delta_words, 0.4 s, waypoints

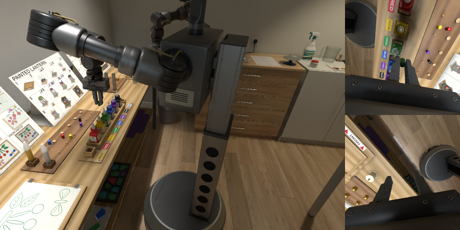R -88 494 1443, 0 100 0, 86 0 -51, 50. L -332 508 885, -1 100 1, -100 -2 9, 12. Base. Camera 668, 3 54 84, 100 -5 0

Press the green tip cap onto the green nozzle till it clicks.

R right 0 L right 20 down 4 near 4 tipright 1 close 12 B500500500
